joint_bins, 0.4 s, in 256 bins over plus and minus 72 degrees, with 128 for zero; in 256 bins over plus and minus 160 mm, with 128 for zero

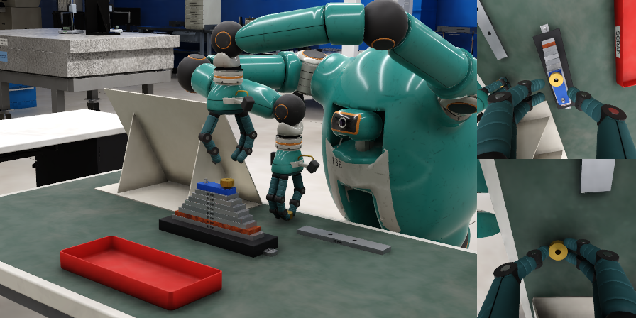R joints 102 43 -85 126 -95 79 -86, 320 -37 21, -1 0 -100, 98 18 -1, 20, tips 0 -19 146, 12 18 147, -12 19 147. L joints 131 35 -101 73 -58 80 49, 528 0 185, 1 -1 -100, 99 -16 1, 33, tips 0 25 145, 12 -25 146, -12 -25 146. Torso joints 447. Base. Camera 1454 1155 499, -62 -75 -21, -77 64 1

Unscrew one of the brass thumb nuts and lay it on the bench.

128 128 128 128 128 128 128 70 128 121 128 128 134 128 128 134 128 121 129 137 130 119 131 43 71 128 128 128 128 128 128 128 128 128 128 128 128 128
